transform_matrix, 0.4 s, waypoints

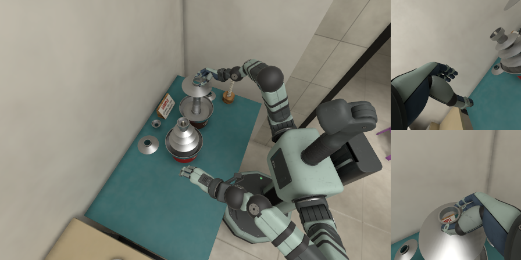R 423 -490 346, 81 22 -55, 25 -97 -2, 30, tips 13 9 105, 13 67 106, 6 38 53, -8 36 47. L 503 23 382, 36 -25 -90, -68 59 -44, 65, tips 13 0 105, 17 -78 105, 3 -78 105, -11 -79 102. Base. Camera 534 260 1135, -7 -50 -86, -99 10 2
right matrix: 0.532 0.252 0.808 0.423 0.125 -0.968 0.219 -0.490 0.837 -0.015 -0.546 0.346; gripper: 0.030; thumb: 0.013 0.009 0.105; index: 0.013 0.067 0.106; middle: 0.006 0.038 0.053; ring: -0.008 0.036 0.047
left matrix: -0.638 -0.679 0.362 0.503 -0.768 0.590 -0.248 0.023 -0.045 -0.436 -0.899 0.382; gripper: 0.065; thumb: 0.013 0.000 0.105; index: 0.017 -0.078 0.105; middle: 0.003 -0.078 0.105; ring: -0.011 -0.079 0.102
base: 0.000 0.000 0.000

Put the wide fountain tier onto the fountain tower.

right matrix: 0.532 0.268 0.804 0.423 0.127 -0.963 0.237 -0.486 0.837 -0.024 -0.546 0.341; gripper: 0.015; thumb: 0.014 0.025 0.102; index: 0.015 0.052 0.103
left matrix: -0.638 -0.679 0.362 0.503 -0.768 0.590 -0.249 0.023 -0.044 -0.437 -0.898 0.382; thumb: 0.013 -0.001 0.105; middle: 0.003 -0.078 0.106; ring: -0.011 -0.078 0.102
